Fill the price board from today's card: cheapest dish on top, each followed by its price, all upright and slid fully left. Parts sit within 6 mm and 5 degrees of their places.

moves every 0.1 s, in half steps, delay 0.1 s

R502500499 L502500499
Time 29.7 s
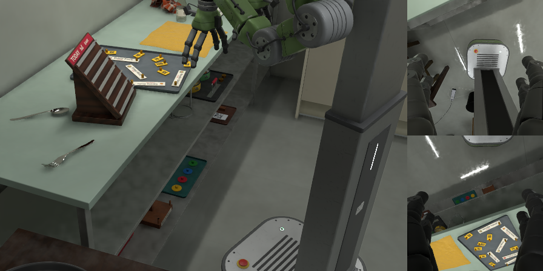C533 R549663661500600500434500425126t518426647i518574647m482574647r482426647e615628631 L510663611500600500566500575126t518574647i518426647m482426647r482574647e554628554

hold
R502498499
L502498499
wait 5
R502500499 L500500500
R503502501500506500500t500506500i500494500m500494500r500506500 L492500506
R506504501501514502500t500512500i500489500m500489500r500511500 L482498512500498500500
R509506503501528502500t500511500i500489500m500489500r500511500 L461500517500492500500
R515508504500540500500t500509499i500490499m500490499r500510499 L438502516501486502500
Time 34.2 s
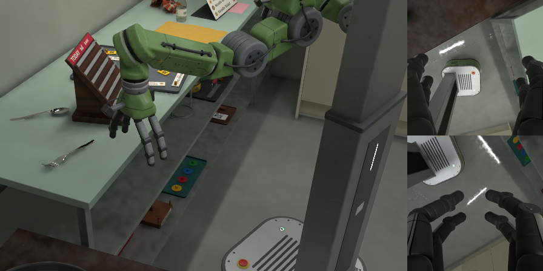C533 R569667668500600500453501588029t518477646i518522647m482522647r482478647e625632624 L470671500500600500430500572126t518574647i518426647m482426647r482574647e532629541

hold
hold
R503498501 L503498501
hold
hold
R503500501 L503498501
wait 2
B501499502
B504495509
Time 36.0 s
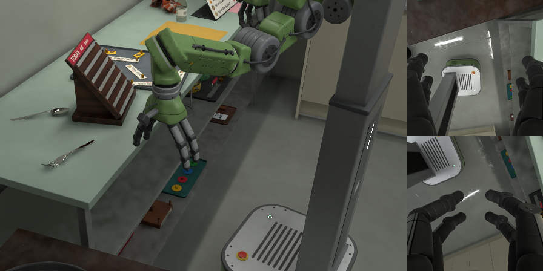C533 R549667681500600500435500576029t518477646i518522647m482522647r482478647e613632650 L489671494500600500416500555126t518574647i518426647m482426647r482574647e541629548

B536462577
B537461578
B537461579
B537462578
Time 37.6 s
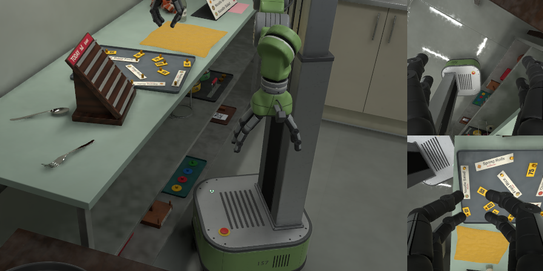C533 R475667687501600500401501517029t518477646i518522647m482522647r482478647e545632704 L547671505500600500401500489126t518574647i518426647m482426647r482574647e554629579

R502502501 L502504501
R499514502e498514499 L499512502e500514500
R499528504e500528500 L499524504e500528500
R499540504e500540500 L499538504e500538500
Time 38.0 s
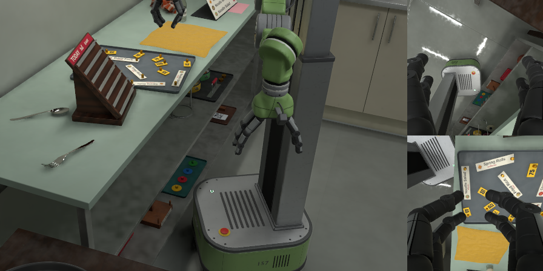C533 R476668687500600500401500517029t518477646i518522647m482522647r482478647e545633704 L548672505500600500401500489126t518574647i518426647m482426647r482574647e554630579

R499550502e500548500 L499548502e499546502
R502552501e500550500 L502550501e500548500
R502548501e500548500 L502546501e500548500
R502544501e500546500 L501544503e500546500
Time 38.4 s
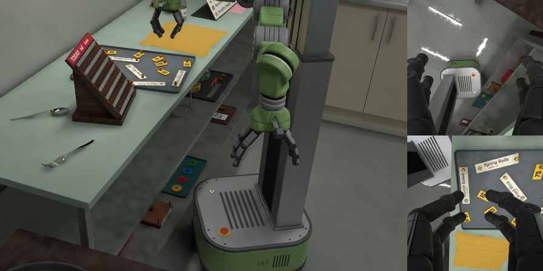C533 R475679687501600500401501517029t518477646i518522647m482522647r482478647e545643704 L548683505500600500401500489126t518574647i518426647m482426647r482574647e554639580

R501542503e500544500 L501542503e500544500
R501540503e500542500 L501540503e500542500
R501542503e500542500 L499540502e500542500
R501544503e500542500 L499540502e500542500
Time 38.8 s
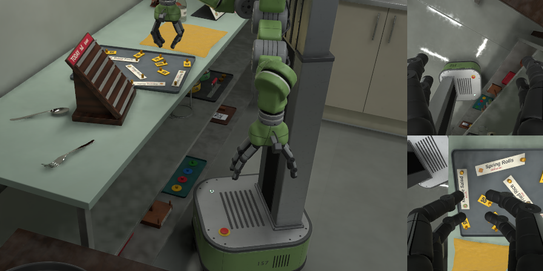C533 R476688687501600500401500517029t518477646i518522647m482522647r482478647e545653704 L548692505500600500401500489126t518574647i518426647m482426647r482574647e554649580

R499544502e500542500 L501542503e500544500
R499542502e500542500 L502542501e500542500
R501538503e500540500 L502538501e500540500
R501528503e500532500 L501528503e501534498
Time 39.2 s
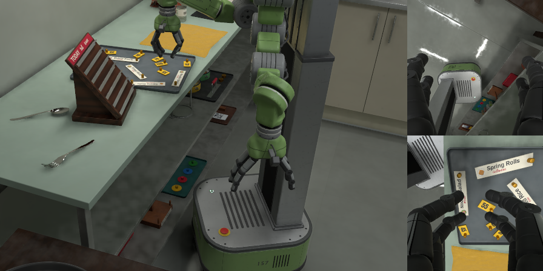C533 R476698687501600500401500517029t518477646i518522647m482522647r482478647e545663704 L548702505500600500401500489126t518574647i518426647m482426647r482574647e554659580

R502516501e500520500 L501516503e499524497
Le500508500
R501502503e500502500 Le498502499
hold
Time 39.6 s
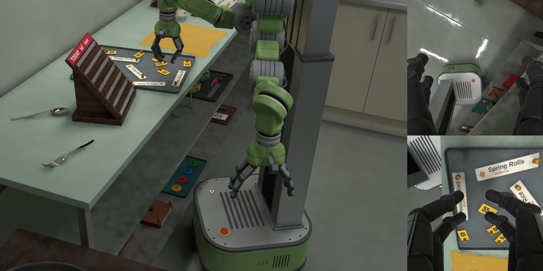C533 R476702687500600500401500517029t518477646i518522647m482522647r482478647e545667704 L548706505500600500401500489126t518574647i518426647m482426647r482574647e554664579

L499500502
hold
R504504499
R511514497
R523528493
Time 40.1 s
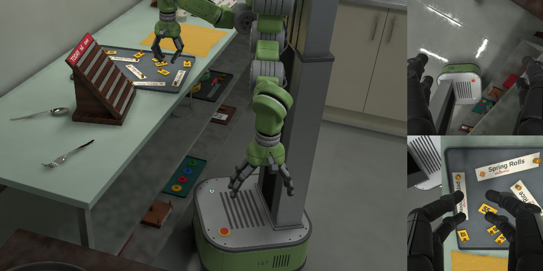C533 R476703687501600500401500517029t518477646i518522647m482522647r482478647e546668704 L548706505500600500401500489126t518574647i518426647m482426647r482574647e554664579

R535544488
R538548487
R529538488
R519522493
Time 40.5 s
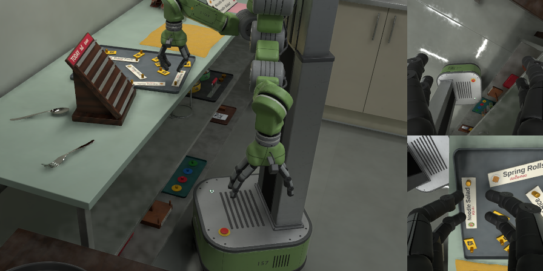C533 R483712684500600500401500517029t518477646i518522647m482522647r482478647e552676707 L548706505500600500401500489126t518574647i518426647m482426647r482574647e554664579

R509510499
hold
hold
R499512502t500502500i500498500m500498500r500502500
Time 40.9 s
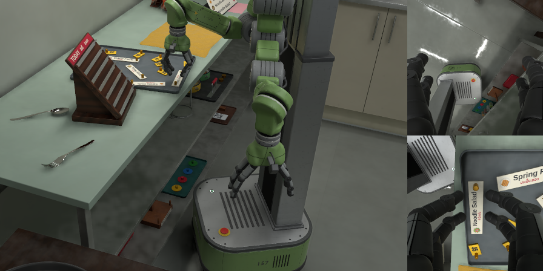C533 R485714683500600500401500517029t518477646i518522647m482522647r482478647e553677707 L548706505500600500401500489126t518574647i518426647m482426647r482574647e554664579

R499524502499500502500t500505500i500495500m500495500r500505500
R499530502
R499532502t500505500i500495500m500495500r500505500
R499528502t500505500i500495500m500495500r500505500
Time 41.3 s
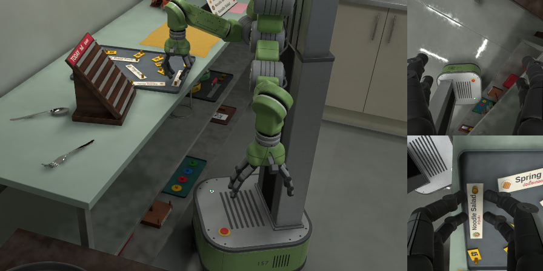C533 R485719683500600500401500517020t518482646i518518647m482518647r482482647e553682707 L548706505500600500401500489126t518574647i518426647m482426647r482574647e554664579

R499518502t500505500i500495500m500495500r500505500
Rt500505500i500495500m500495500r500505500
Rt500505500i500495500m500495500r500505500
Rt500505500i500495500m500495500r500505500
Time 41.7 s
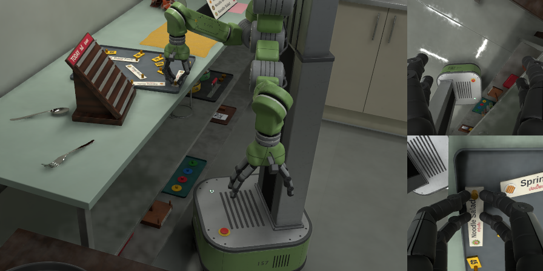C533 R484722683500600500401500517010t518487646i518513647m482513647r482487647e554683707 L548706505500600500401500489126t518574647i518426647m482426647r482574647e554664579

Rt500499500i500499500m500495500r500505500
R501502503i500500499m500495500r500505500
Rt500503499i500496498m500498499r500502499
Rt500508498i500491497m500495497r500505497
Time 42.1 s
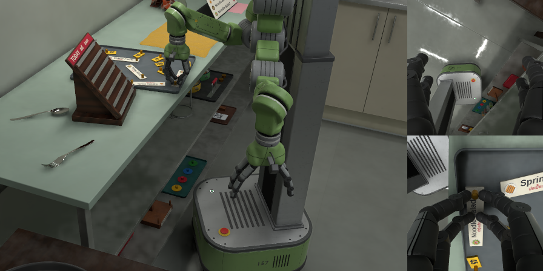C533 R484722683500600500401500517008t518488647i518512647m482508647r482492647e554683708 L548706505500600500401500489126t518574647i518426647m482426647r482574647e554664579

Rt500510496i500486495m500490495r500510495
Rt500511495i500484493m500488494r500512494
R500500500m500489495r500511495
Rt500510496
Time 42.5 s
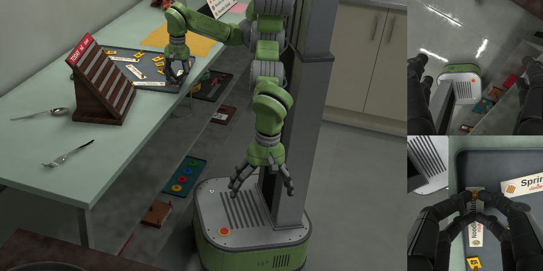C533 R484722684500600500401500517005t518490647i518511647m482506646r482494646e554683708 L548706505500600500401500489126t518574647i518426647m482426647r482574647e554664579

Ri500485494
R501498503t500512495i500481492m500486493r500514493
R501490503t500519490i500472485m500477486r500523486
R499478502t500523487i500466480m500471482r500529482
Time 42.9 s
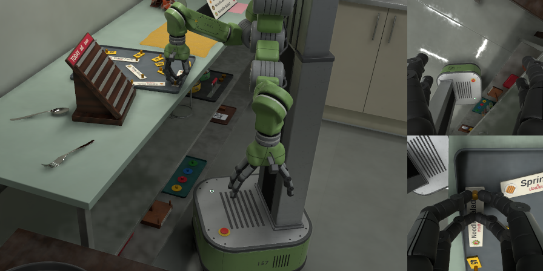C533 R484722683500600500401500517004t518490647i518511647m482505645r482495645e554683708 L548706505500600500401500489126t518574647i518426647m482426647r482574647e554664579

R499460502t500524487m500471482r500529482
R502450501
R502454501i500467480m500472482r500528482
R499468502
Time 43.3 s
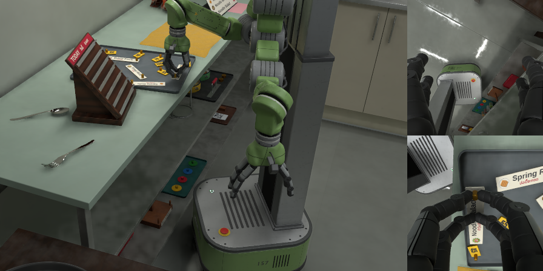C533 R485713683500600500401500517003t518491646i518510647m482505645r482495645e553679707 L548706505500600500401500489126t518574647i518426647m482426647r482574647e554664579

R499482502
hold
hold
hold
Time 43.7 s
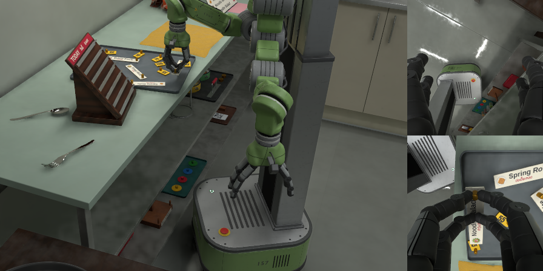C533 R484710683500600500401500517003t518491646i518510646m482505645r482495645e552675707 L548706505500600500401500489126t518574647i518426647m482426647r482574647e554664579

R497498501499494502500
R493494502501484504500
R484490503503468509500
R475484505504454514500
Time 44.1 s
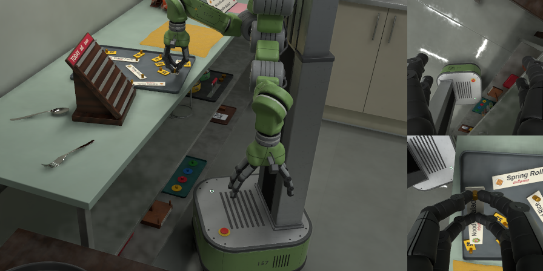C533 R483709683497600500400497508003t518491646i518510646m482505645r482495645e552675707 L548706505500600500401500489126t518574647i518426647m482426647r482574647e554664579

R472480503505444516500
R469478505508438520500
R469478505512436521500
R469480505515436519500
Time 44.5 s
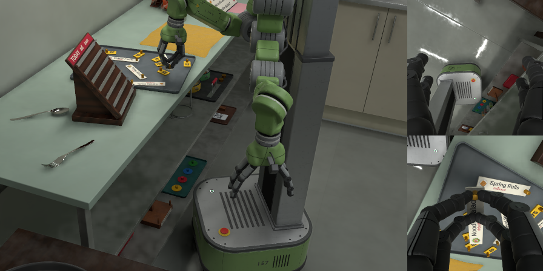C533 R475704684482598502410484459003t518491646i518510646m482505645r482495645e552676707 L548706505500600500401500489126t518574647i518426647m482426647r482574647e554664579

R467478504517438518500
R467478504519440519500
R467478504522440517500
R469478505524440518500
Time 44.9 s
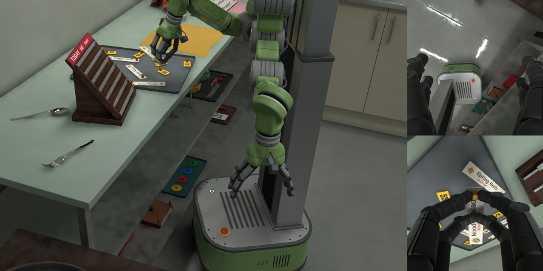C533 R469700685469595504436482425003t518491646i518510646m482505645r482495645e551677707 L548706505500600500401500489126t518574647i518426647m482426647r482574647e554664579

R469478505525440519500
R469478505528442517500
R469480505531442516500
R469480505532444517500
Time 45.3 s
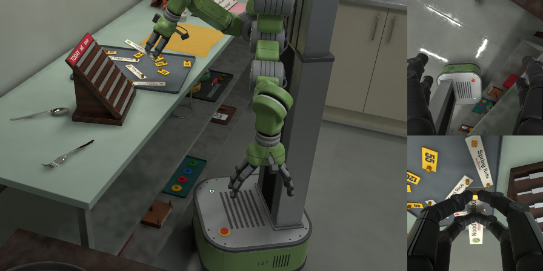C533 R461695686455589505478495403003t518491646i518510646m482505645r482495645e551677708 L548706505500600500401500489126t518574647i518426647m482426647r482574647e554664579

R467478504534446517500
R467478506537446516500
R469480505539448517500
R469480505541450517500
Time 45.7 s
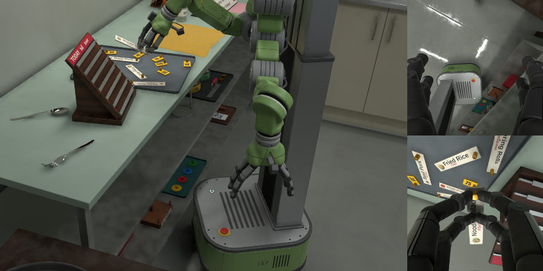C533 R453690686442581507519521404003t518491646i518510646m482505645r482495645e552677708 L548706505500600500401500489126t518574647i518426647m482426647r482574647e554664579

R469478505543450516500
R468478507543452516500
R467480504546454515500
R467480504548456515500
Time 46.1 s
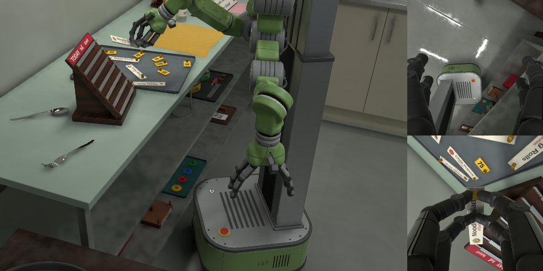C533 R446686687430571508547553429003t518491646i518510646m482505645r482495645e552677708 L548706505500600500401500489126t518574647i518426647m482426647r482574647e554664579

R468478502549458516500
R468478502549460516500
R472482502546466515500
R476486503542472512500
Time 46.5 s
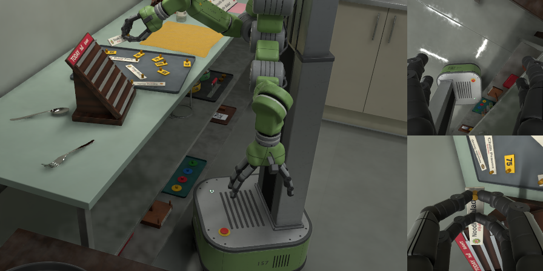C533 R438681687420560509555578471003t518491646i518510646m482505645r482495645e552678708 L548706505500600500401500489126t518574647i518426647m482426647r482574647e554664579

R482488503531480508500
R489492501519488506500
R496496501
R499498502501498503500
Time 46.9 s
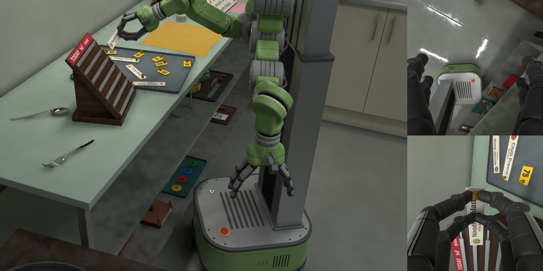C533 R434679687416553510553585495003t518491646i518510646m482505645r482495645e551678708 L548706505500600500401500489126t518574647i518426647m482426647r482574647e554664579

hold
hold
R495506503
R489512503500502500500
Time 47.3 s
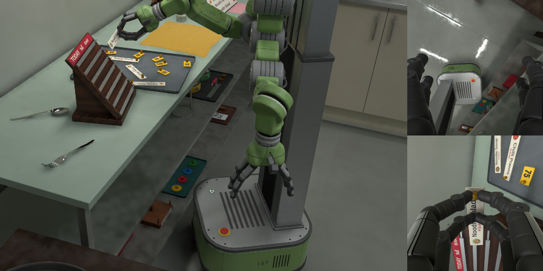C533 R434679687416553509553585495003t518491646i518510646m482505645r482495645e552678708 L548706505500600500401500489126t518574647i518426647m482426647r482574647e554664579

R485514501
R487516500501502498500
R487516500
R487514500
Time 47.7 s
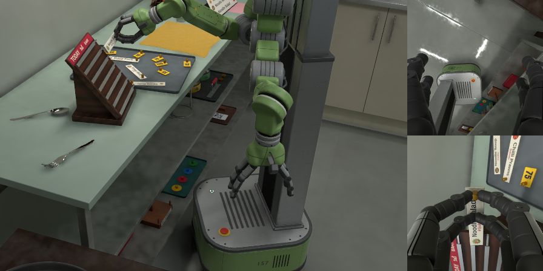C533 R431682687416553511553585495003t518491646i518510646m482505645r482495645e550679707 L548706505500600500401500489126t518574647i518426647m482426647r482574647e554664579

R493512502
R502510501
R504510499498500499500
R502508501499500497500
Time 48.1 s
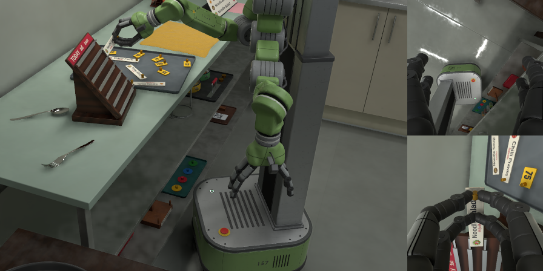C533 R430685687416554511553584495003t518491646i518510646m482505645r482495645e549680706 L548706505500600500401500489126t518574647i518426647m482426647r482574647e554664579

R498504499500500494500
R494500498499500489500
R492500498497500489500
R495500496497500489500
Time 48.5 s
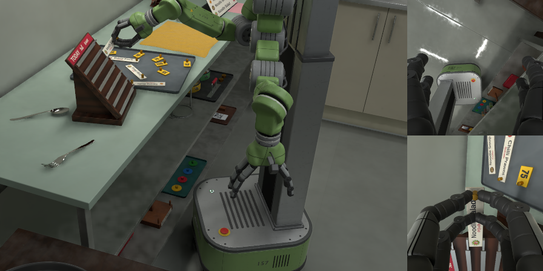C533 R429686686419558511558581494003t518491646i518510646m482505645r482495645e546679705 L548706505500600500401500489126t518574647i518426647m482426647r482574647e554664579

R498498499498500493500
R499498502
hold
hold
R501500492
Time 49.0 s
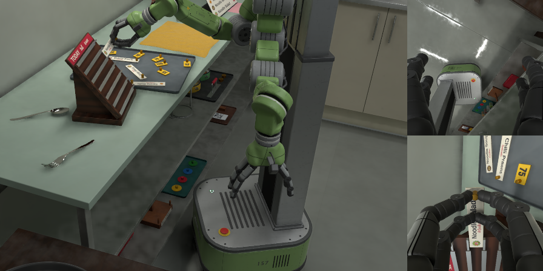C533 R428686686422562510561579493003t518491646i518510646m482505645r482495645e543679704 L548706505500600500401500489126t518574647i518426647m482426647r482574647e554664579

R499500479
R496500467498498499500
R495498456497496501500
R493498437
